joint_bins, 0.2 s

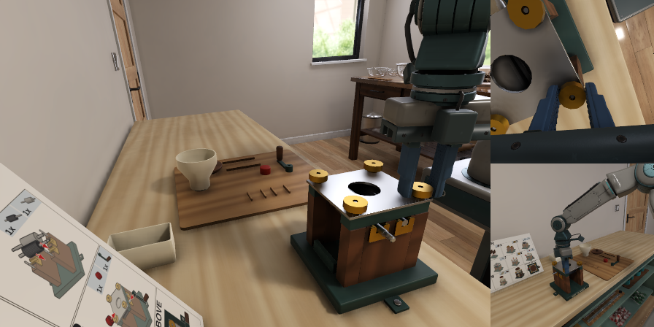R joints 15 20 39 105 -15 59 -39, 505 132 156, 0 0 -100, -93 37 0, 29. Torso joints 490. Base. Camera 824 374 342, -25 -89 -39, -95 30 -6

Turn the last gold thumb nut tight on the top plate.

113 125 110 128 136 127 207 0 128 128 128 128
